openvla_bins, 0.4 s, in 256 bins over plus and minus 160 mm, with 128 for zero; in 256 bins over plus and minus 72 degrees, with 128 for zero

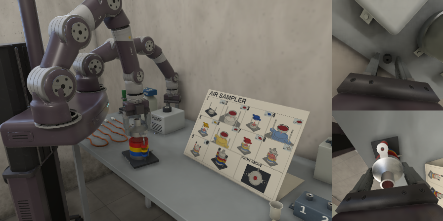R -116 78 1026, 4 95 31, 88 -18 44, 80. L 40 19 1515, 3 95 31, -95 -7 31, 44. Base. Camera 523, -3 -95 -31

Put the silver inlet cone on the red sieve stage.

128 135 131 128 128 128 195 128 130 129 128 128 128 120 128 128 128
